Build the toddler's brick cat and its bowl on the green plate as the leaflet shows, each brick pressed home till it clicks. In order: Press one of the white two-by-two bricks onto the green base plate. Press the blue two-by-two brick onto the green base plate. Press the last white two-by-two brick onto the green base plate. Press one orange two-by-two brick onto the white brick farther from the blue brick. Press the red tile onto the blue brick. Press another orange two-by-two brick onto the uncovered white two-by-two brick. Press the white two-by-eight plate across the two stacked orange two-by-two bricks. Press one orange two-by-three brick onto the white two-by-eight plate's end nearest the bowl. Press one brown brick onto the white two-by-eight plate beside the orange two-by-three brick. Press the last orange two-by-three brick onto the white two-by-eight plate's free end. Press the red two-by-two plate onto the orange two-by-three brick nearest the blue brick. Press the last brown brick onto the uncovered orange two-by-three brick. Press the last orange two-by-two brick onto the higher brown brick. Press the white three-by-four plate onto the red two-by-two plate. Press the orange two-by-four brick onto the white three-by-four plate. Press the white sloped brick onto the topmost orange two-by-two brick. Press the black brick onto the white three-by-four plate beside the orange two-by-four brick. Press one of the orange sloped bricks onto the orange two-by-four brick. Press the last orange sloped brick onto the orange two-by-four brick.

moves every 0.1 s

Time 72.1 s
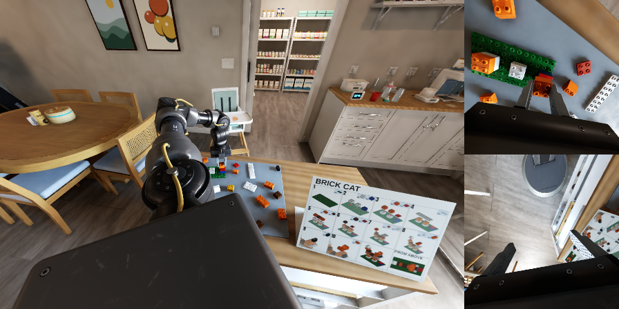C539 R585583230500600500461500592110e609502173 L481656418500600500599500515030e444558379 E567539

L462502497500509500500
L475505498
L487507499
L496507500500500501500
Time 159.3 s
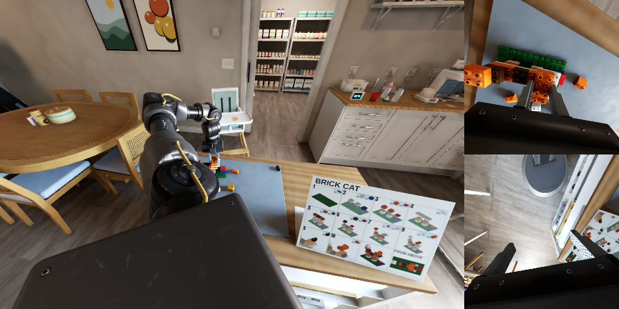C539 R585583230500600500461500592110e609502174 L474647418500600500600500506030e437553376 E567539

hold
hold
hold
hold
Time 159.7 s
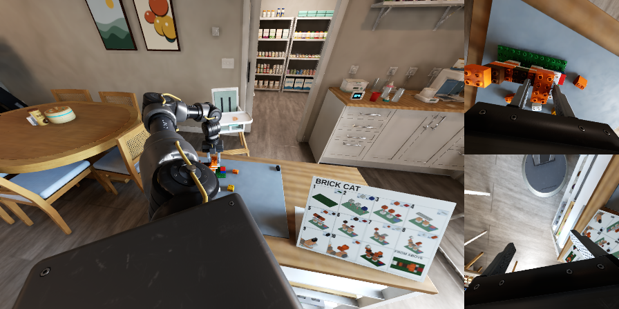C539 R585582230500600500461500592110e609502174 L474647418500600500600500505043e437553376 E567539

hold
L500493499
L500485496500499500500
L502481487500497500500
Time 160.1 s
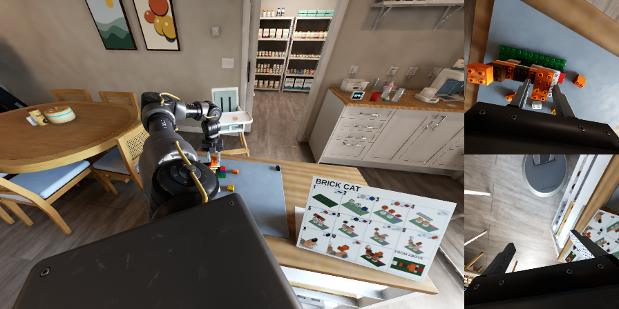C539 R585583230500600500461500592110e609502173 L474644417500600500600500506043e436552375 E567539

L504482475500496500500
L506490463500493500500e483489490
L507499455500491500500
L508507451500490500500
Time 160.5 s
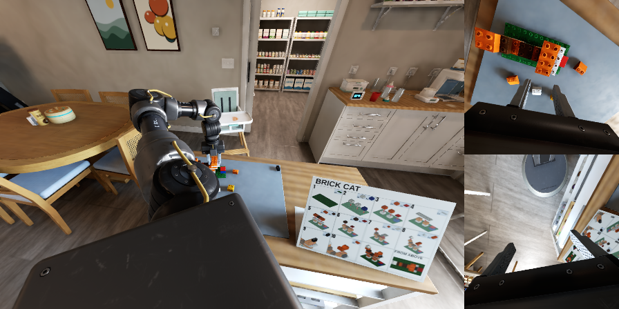C539 R585583230500600500461500592110e609502173 L476640403500600500599500515043e430549371 E567539

L508514453499490500500
L507524459499492499500
L505533467499494499500
L503536479
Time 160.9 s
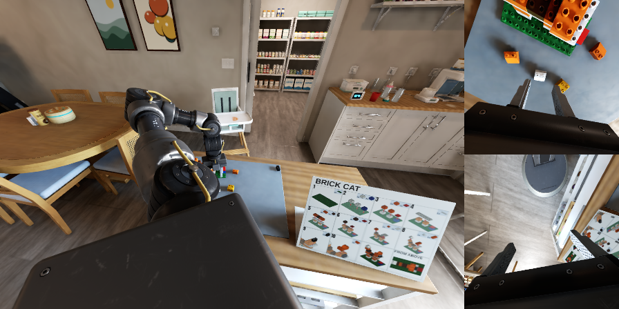C539 R585583230500600500461500592110e609502174 L479649386500600500596500527043e429549371 E567539

L502533490500499500500
L501525497
L500517499
hold
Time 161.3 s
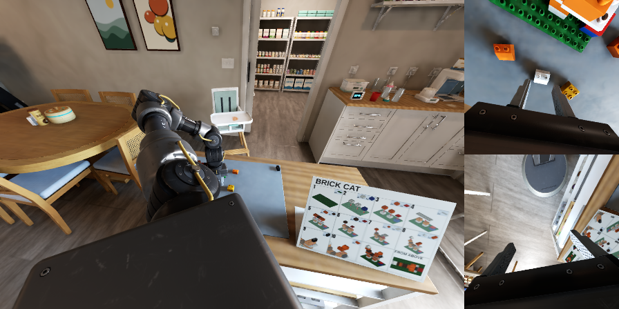C539 R585583230500600500461500592110e609502173 L479661383500600500596500528043e433551373 E567539

L500502500
hold
L500500500
L500501500
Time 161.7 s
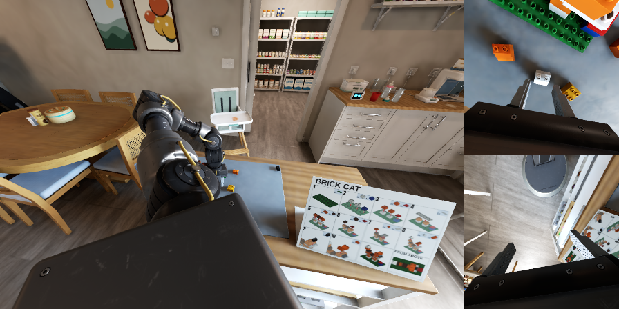C539 R585583230500600500461500592110e609502173 L479661383500600500596500528043e434552374 E567539

L500506500500499500500
L499511501500498500500
L499513501
L499512500
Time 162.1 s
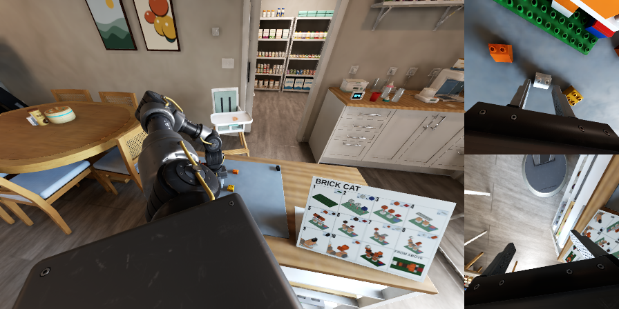C539 R585583230500600500461500592110e609502173 L479665384500600500596500529043e436553375 E567539

L501511500
L500509500
L500505500
hold
